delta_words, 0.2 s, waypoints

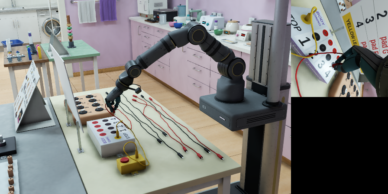R -171 569 1427, -6 94 34, -90 10 -43, 0, tips 9 30 105, 15 47 107, 6 38 53. Base. Camera 1456, -1 34 94, 100 4 0

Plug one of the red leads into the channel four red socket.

R left 70 down 5 away 6 tipaway 8 cw 2 tipleft 9t505516495i501485495m500499501 B500500500
